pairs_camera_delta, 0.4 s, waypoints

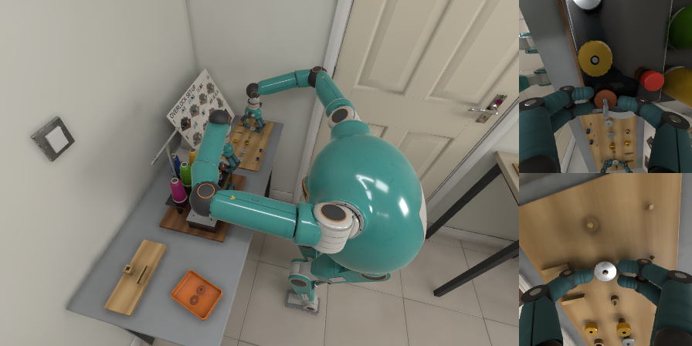R -37 -236 1409, -4 65 76, 90 36 -26, 30, tips 0 -24 129, 12 23 130, -12 23 130. L -144 -21 1043, -5 66 75, -91 -35 24, 30, tips 0 24 130, 12 -23 130, -12 -23 131. Base. Camera 918, 4 -66 -75

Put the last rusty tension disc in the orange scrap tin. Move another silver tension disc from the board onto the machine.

R: position x=+0 y=-1 z=+1 rotation rx=-0.2 ry=-0.4 rz=-0.5 grip=-13 thumb thumb_x=+0 thumb_y=+4 thumb_z=+0 index index_x=+0 index_y=-8 index_z=+0 middle middle_x=+0 middle_y=-8 middle_z=+0 | L: position x=+0 y=+0 z=+0 rotation rx=+0.1 ry=+0.8 rz=+0.3 grip=-11 thumb thumb_x=+0 thumb_y=-2 thumb_z=+0 index index_x=+0 index_y=+7 index_z=+0 middle middle_x=+0 middle_y=+8 middle_z=+0 | base forward=+0 left=+0 turn_left=+0.0
